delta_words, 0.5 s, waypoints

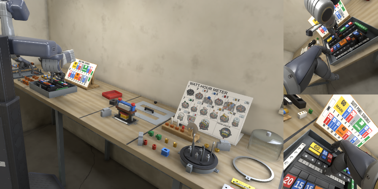R -697 587 1793, -1 100 0, 62 1 79, 80, tips 15 -1 125, 24 94 126, 6 94 125, -10 42 65, -21 39 60. L -889 505 1658, 0 100 0, -60 0 -80, 80, tips 15 1 124, 24 -95 125, 7 -94 125, -10 -40 66, -21 -39 60. Base. Camera 658, 3 34 94, 100 -9 0

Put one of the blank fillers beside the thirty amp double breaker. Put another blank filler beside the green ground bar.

R right 5 up 27 near 3 ccw 1 close 1t500501500i500500500m500500500r500499501l500500500 L right 0 open 1t500500499i500500500m500500500r500500500l500500500 B500500500
